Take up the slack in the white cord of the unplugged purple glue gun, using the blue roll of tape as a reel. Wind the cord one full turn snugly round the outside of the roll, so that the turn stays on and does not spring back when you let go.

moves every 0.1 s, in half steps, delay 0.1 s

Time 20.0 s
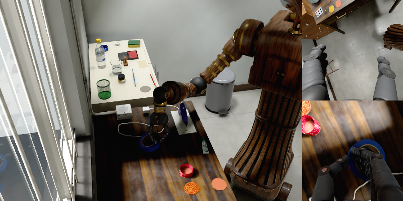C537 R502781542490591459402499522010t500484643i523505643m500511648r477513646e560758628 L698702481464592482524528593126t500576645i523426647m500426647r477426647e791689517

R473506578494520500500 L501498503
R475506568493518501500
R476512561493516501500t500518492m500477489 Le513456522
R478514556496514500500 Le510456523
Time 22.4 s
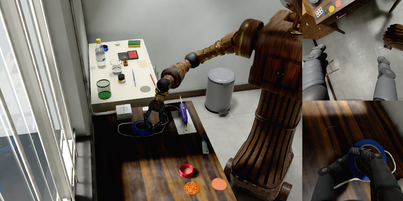C537 R495788570467573440406469514010t500483644i523504643m500511647r477512646e560748678 L699702481464592481524528593126t500576645i523426647m500426647r477426647e791689517

R498512516504498500500
R497506523504500500500
R497502529504500500500
R496500531505500498500
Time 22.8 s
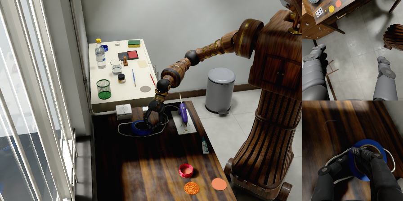C537 R494791573468574441406468511010t500483644i523504643m500511647r477512646e560746680 L698702481464592481524528593126t500576645i523426647m500426647r477426647e791689517

R496502526510500497500
R496504520517500494500
R497504512517500494500
Ri500499499m500475486
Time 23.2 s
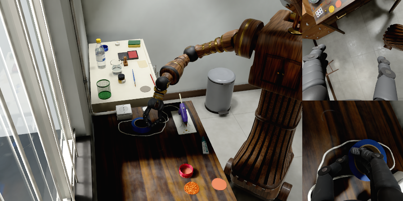C537 R494792579470580448405470508010t500483644i523504643m500511647r477512646e558743681 L699702481464592481524528593126t500576645i523426647m500426647r477426647e791689517

R501500503
hold
hold
R499500497t500512496m500484492r500494498
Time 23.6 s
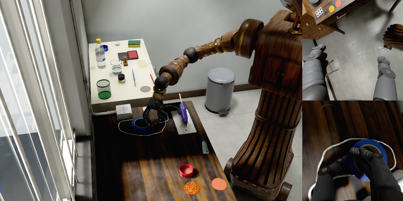C537 R494792580471582450405470507010t500483644i523504642m500510647r477512646e558743680 L699702481464592481524528593126t500576645i523426647m500426647r477426647e791689517

Rt500503499m500496498r500499499
R499498497t500499500i500501500m500501500r500501500
R501496498t500498500i500503501m500502500r500503500
R501492498t500497500i500505501m500503500r500503500
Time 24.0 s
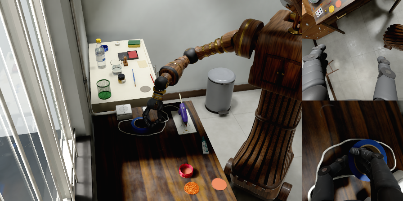C537 R493792579471582450405470507013t500482644i523504642m500513648r477513646e558744680 L699702481464592481524528593126t500576645i523426647m500426647r477426647e791689517

R501486498500502500500t500494500i500509501m500506499r500507500
R500468500501506498500t500484500i500520503m500518499r500515500
R501452503501512496500t500478500i500528503m500525499r500522500
R497446512502526490500t500478500i500529503m500524499r500523500
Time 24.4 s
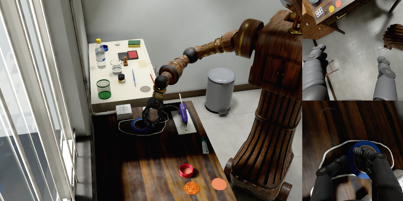C537 R493787579470582451405471510031t500473645i523516644m500522647r477522646e556740680 L699702481464592481524528593126t500576645i523426647m500426647r477426647e791689517

R497448523502542484500t500486500m500516500
R495450535503550482500i500512501m500508500r500509500
R494452543503550482500
R491456548501550481500
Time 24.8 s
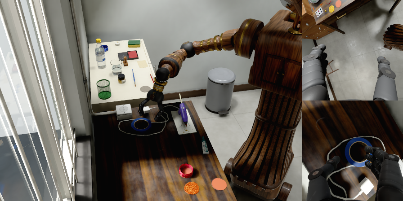C537 R493777584466586461408480535067t500457645i523540646m500541647r477541646e553732682 L699702481464592481524528593126t500576645i523426647m500426647r477426647e791689517

R491464550502550479500
R492476546504550480500
R493486540503550482500
R491490538503550482500
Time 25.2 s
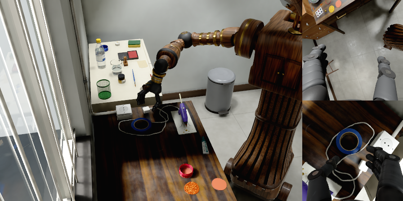C537 R491770594467591475426491566068t500456645i523542647m500542647r477542646e549719685 L699702481464592481524528593126t500576645i523426647m500426647r477426647e791689517

R491492539503550482500
R493492538503548482500
R493494538503548482500
R492496536503546482500
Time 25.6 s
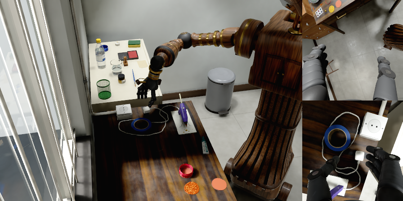C537 R489768604474596490459499591068t500456645i523542647m500542647r477542646e548720683 L699702481464592481524528593126t500576645i523426647m500426647r477426647e791689517

R494498532502540484500
R496500520501522492500
R500500506501508498500
hold
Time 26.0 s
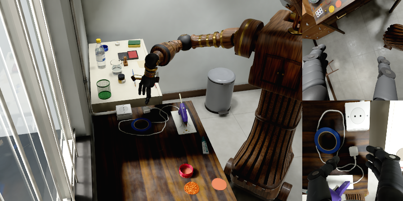C537 R488768610482598496481501598068t500456645i523542647m500542647r477542646e548721682 L698702481464592481524528593126t500576645i523426647m500426647r477426647e791689517

R502498501 L502500501
hold
R501502503500498500500t500504500i500496500m500496500r500496500 Le510464519
R499520502500494500500t500505500i500495500m500495500r500495500 L496500499e513450527
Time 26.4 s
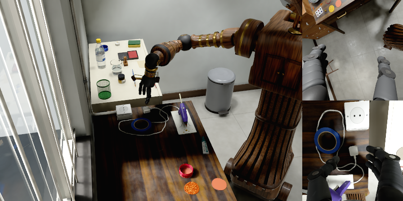C537 R488768609482598496481500598068t500456645i523542647m500542647r477542646e548721681 L699702482464591481524528593126t500576645i523426647m500426647r477426647e792686519

R500538504500490500500t500505500
R503552503500488500500t500505500i500495500m500495500r500495500
R504554501500488500500t500505500i500495500m500495500r500495500
R506552502500490500500t500505500i500495500m500495500r500495500
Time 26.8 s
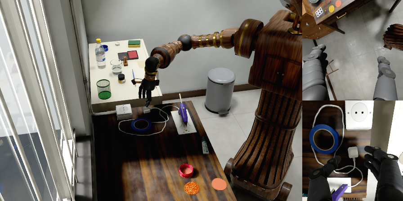C537 R489777610482598495474500597058t500461645i523537647m500537647r477537646e550725683 L698702481464592482524528593126t500576645i523426647m500426647r477426647e792685520

R504546500500492500500t500505500i500495500m500495500r500495500 Le490536481
R503538497t500505500i500495500m500495500r500495500 L500500500
R500530496t500505500i500495500m500495500r500495500 L499500497e491522486
R499520497t500505500i500495500m500494500r500495500
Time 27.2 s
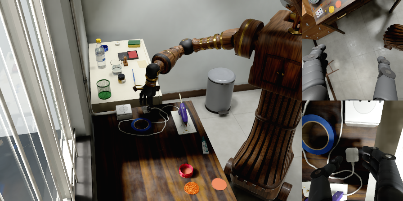C537 R489786610483598494470500595048t500466645i523531647m500531647r477531646e552731682 L699702481464591481524528593126t500576645i523426647m500426647r477426647e790690517

R500512500t500505500i500495500m500494500r500495500
R500506500t500505500i500495500m500494500r500496500
R501504503t500505500i500495500m500494500r500496500 Le506482511
Rt500505500i500495500m500494500r500496500
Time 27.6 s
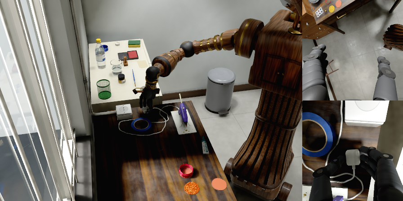C537 R489789610483598494470500595038t500471645i523526647m500526647r477526646e552733681 L699702481464592481524528593126t500576645i523426647m500426647r477426647e790691516

Rt500505500i500495500m500498500r500496500
Rt500499500i500495500m500500499r500496500
Rt500502499i500499499m500497499r500501500 L500500500
Rt500509497i500496498m500493498r500497499
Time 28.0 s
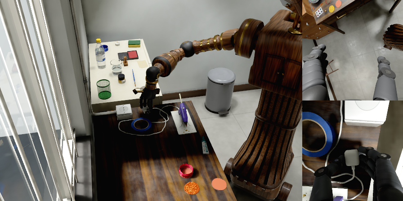C537 R489789610483598494470500595033t500473645i523522647m500524647r477523647e552733681 L699702481464592481524528593126t500576645i523426647m500426647r477426647e791689517

R500500500500498500500t500517495i500494498m500490498r500494499
Rt500521493i500491497m500489497r500490497
Rm500488497
R502498501501504503500i500490497
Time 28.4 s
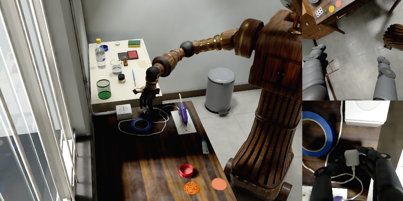C537 R489789610483598494469500595031t500474645i523522646m500523647r477523646e552733681 L699702481464592481524528593126t500576645i523426647m500426647r477426647e791689517

R513494499503516503500
R525490497506528502500
R536490491505540504500
R542492482505550504500
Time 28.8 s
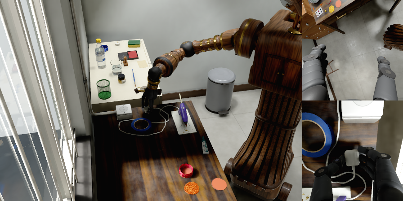C537 R492788610481598498480498598030t500474645i523522646m500523647r477523646e553733681 L699702481464592481524528593126t500576645i523426647m500426647r477426647e791689517

R543496474501554503500
R543498468497554501500
R540500464494554500500
R535498460492554499500
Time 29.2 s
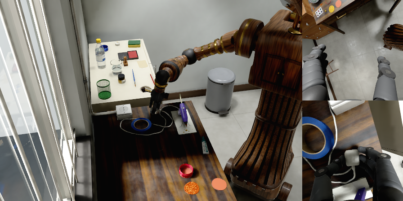C537 R502787604480598507524497597030t500474645i523522646m500523647r477523646e556747671 L699702481464592481524528593126t500576645i523426647m500426647r477426647e791689517

R530498458488554497500
R527500455486554497500
R522500455484554496500
R520500454483554493500
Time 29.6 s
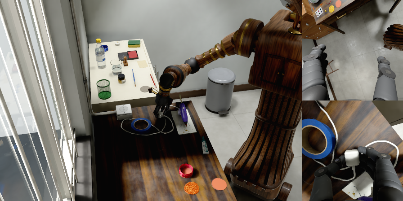C537 R509787594485599506561505579030t500474645i523522646m500523647r477523646e559755661 L699702481464592481524528593126t500576645i523426647m500426647r477426647e791689517

R515498452483554493500
R511498451485552494500
R507500451485552494500
R505500450487554495500
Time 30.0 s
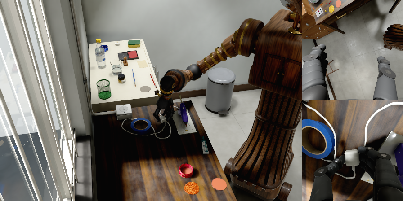C537 R512787584490600499587509548030t500474645i523522646m500523647r477523646e561759651 L699702481464592481524528593126t500576645i523426647m500426647r477426647e791689517

R505498450487554495500
R505498450487554495500
R502500447489554496500
R501500442489554496500
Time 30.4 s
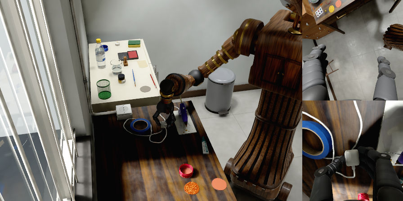C537 R513787573493599493599508508030t500474645i523522646m500523647r477523646e563762640 L699702481464592481524528593126t500576645i523426647m500426647r477426647e791689517

R500500435488554493500
R500498429486552492500
R501498416484552491500
R502498404485550490500
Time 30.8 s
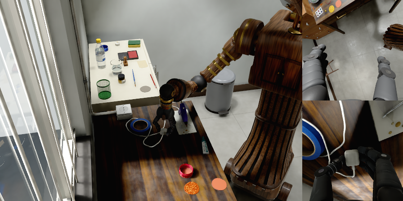C537 R513787558494599486595501468030t500474645i523522646m500523647r477522646e566762625 L699702481464592481524528593126t500576645i523426647m500426647r477426647e791690517

R499498394485542490500
R498498392484534491500
R499500394484526491500
R498500398484520491500i500491498m500487496
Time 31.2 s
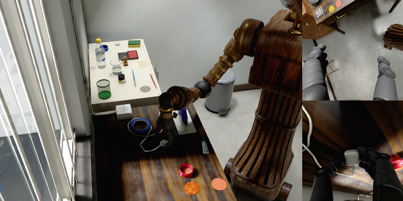C537 R513787534497597477581489442030t500474645i523522646m500523647r477522646e568757607 L699702481464592481524528593126t500576645i523426647m500426647r477426647e791689517

R497498400485516494500
R497498404485512494500 Le503496503
R501498412488508493500
R504498420490506494500
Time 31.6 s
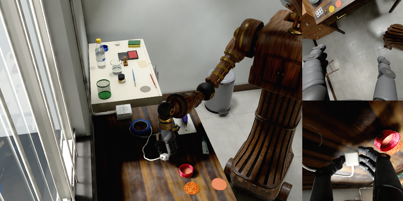C537 R512787512500594467573478435030t500474645i523522647m500522647r477522646e569747592 L699702481464592481524528593126t500576645i523426647m500426647r477426647e791689517

R504498431491506496500
R501500442493504497500
R490498455492506499500
R478498470492508499500
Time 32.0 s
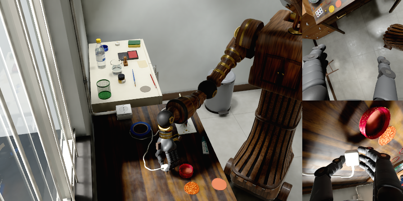C537 R513787498502592462569471434030t500474645i523522647m500522647r477522646e568736584 L699702481464592481524528593126t500576645i523426647m500426647r477426647e791688518

R465498497496508500500
R455498521499508502500
R449500542501510503500
R447500552501512503500
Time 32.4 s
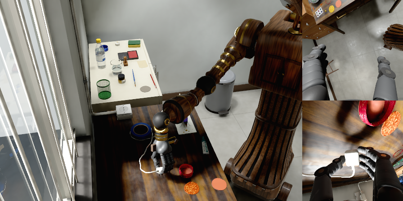C537 R504787498499591460564470430030t500474645i523522647m500522647r477522646e564731584 L699702481464592481524528593126t500576645i523426647m500426647r477426647e791688518

R442500559503514503500
R439498562505516504500
R437500565506518502500
R437500565506520502500
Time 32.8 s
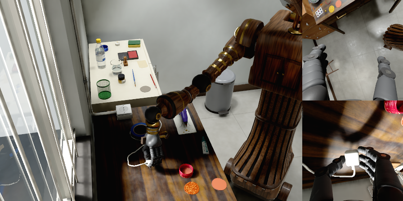C537 R491787511492592463557473422030t500474645i523522647m500522647r477522646e559733591 L699702481464592481524528593126t500576645i523426647m500426647r477426647e791688518

R441500562504522501500
R445500562504522500500
R450502560503524497500
R454500557501526496500 Le497508497
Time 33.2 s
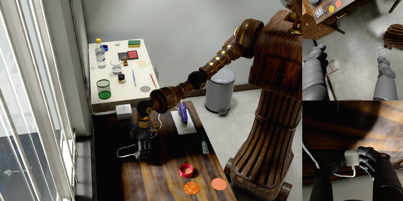C537 R479788525487594468543476413030t500474645i523522647m500522647r477522646e554730597 L699702481464592481524528593126t500576645i523426647m500426647r477426647e791688518

R461502553500524496500
R467502549499522497500
R475502542499522497500
R480502533499518497500
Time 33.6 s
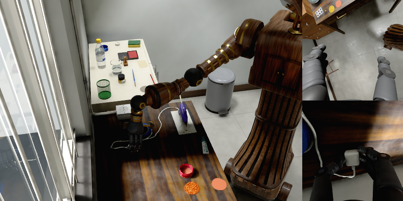C537 R470788536484594470526475407030t500474645i523522647m500522647r477522646e551731602 L699702481464592481524528593126t500576645i523426647m500426647r477426647e791689517

R488502519501510498500
R495500507
hold
R502498501500500500500
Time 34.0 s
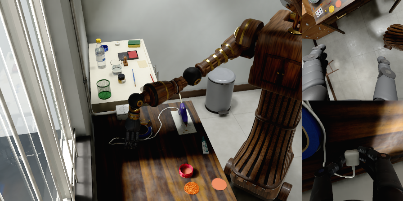C537 R468789540483594471519474405030t500474645i523522647m500522647r477522646e550730603 L699702481464592481524528593126t500576645i523426647m500426647r477426647e791689518

hold
R500500500
hold
hold
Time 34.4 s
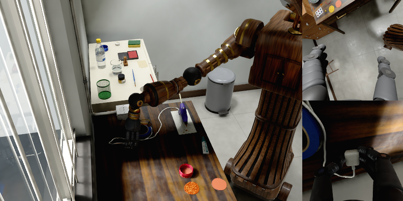C537 R468789540483594471519474405030t500474645i523522647m500522647r477522646e550730603 L699702481464592481524528593126t500576645i523426647m500426647r477426647e791688518

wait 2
R499498502t500509498i500495499m500493498r500496499
R499496502t500499500i500499500m500499500r500499500
R500494500t500498500i500502500m500502500r500502500
R502492501t500498500i500503500m500503500r500503500
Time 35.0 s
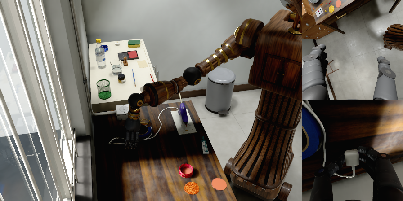C537 R468788540483594471519474405033t500473645i523522647m500523647r477523646e550730603 L699702481464592481524528593126t500576645i523426647m500426647r477426647e791688518

R502488501t500497500i500504500m500504500r500504500
R499482502t500493500i500510500m500509500r500508500
R500464500t500485500i500517500m500516500r500516500
R501450503498500499500t500478500i500523500m500523500r500523500
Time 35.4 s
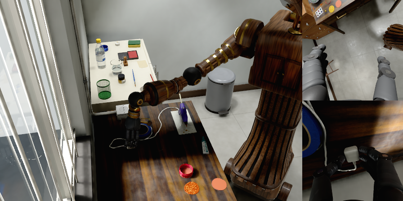C537 R468786540483594471519474405040t500470645i523526647m500527647r477527646e550730603 L699702481464592481524528593126t500576645i523426647m500426647r477426647e791688518

R506438507t500482500i500519500
R514428512498498499500
R530424521496498499500
R545426529496498499500
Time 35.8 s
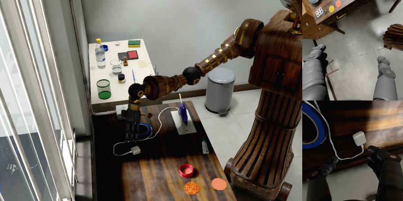C537 R470773541483594470520473406080t500451645i523548647m500548647r477548647e550732606 L699702481464592482524528593126t500576645i523426647m500426647r477426647e791688518

R550430531496496499500
R549432533497496497500
R544440530497498497500
R537452526497498497500
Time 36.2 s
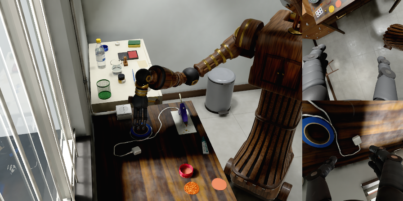C537 R481756548485593467522470407083t500449645i523550647m500550647r477549646e549739618 L699702481464592482524528593126t500576645i523426647m500426647r477426647e791688518

R522472515
hold
hold
hold
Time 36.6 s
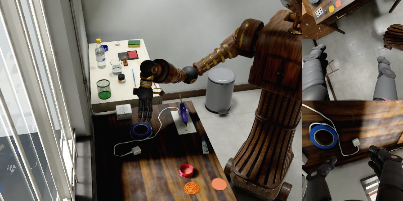C537 R485751551486593466522469407083t500449645i523550647m500550647r477549646e548740620 L699702481464592481524528593126t500576645i523426647m500426647r477426647e791688518

hold
hold
hold
hold
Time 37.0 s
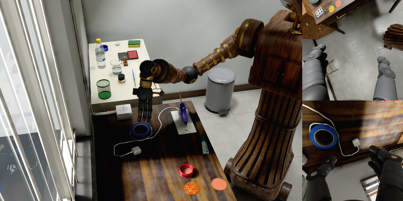C537 R485751551486593466522469407083t500449645i523550647m500550647r477549646e548740620 L699702481464592481524528593126t500576645i523426647m500426647r477426647e791688518

hold
hold
hold
hold
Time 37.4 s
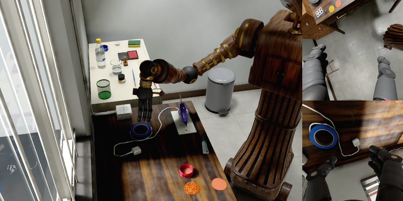C537 R485751551486593466522469407083t500449645i523550647m500550647r477549646e548740620 L699702481464592481524528593126t500576645i523426647m500426647r477426647e791688518

done
